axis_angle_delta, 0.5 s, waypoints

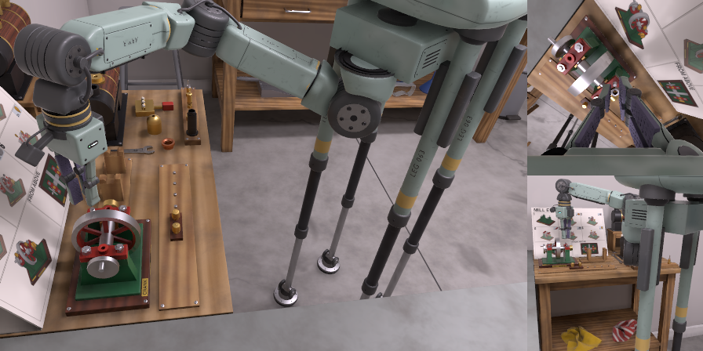R 774 -131 144, 0 0 -100, 26 -97 0, 13. Base. Camera 955 425 666, -56 -51 -65, -73 68 9

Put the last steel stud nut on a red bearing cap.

position: 0.0 0.1 -0.9; rotation: -0.01 -0.11 0.99 0.4; gripper: 1.0
base: 0.0 0.0 0.0
